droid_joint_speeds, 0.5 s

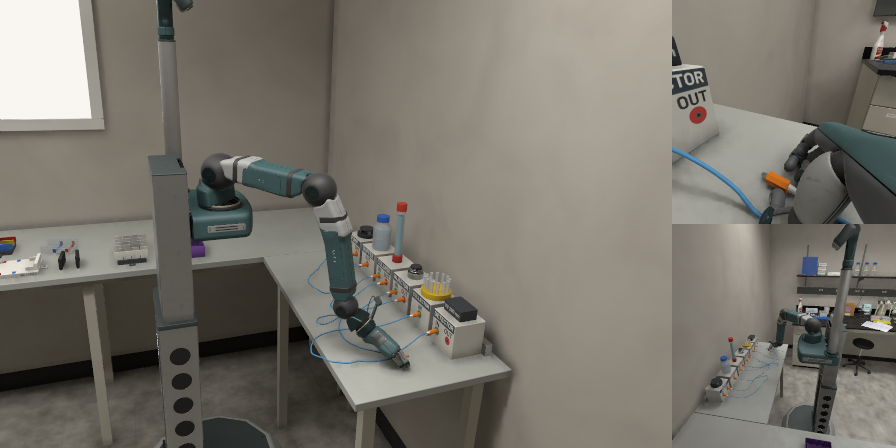R joints 46 84 86 -42 53, 513 -424 -3, 63 4 -78, 6 -100 0, 15, tips 18 26 106, 17 68 107, 6 43 74. Torso joints 859. Camera -189 -1581 897, 35 87 -34, 93 -36 4

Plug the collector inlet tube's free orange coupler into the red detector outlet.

[0.00, 0.01, -0.02, 0.01, 0.00, 0.91, -0.001, 0.010, 0.001, 0.001, -0.010, 0.000, 0.000, 0.000, 0.000, 0.000]
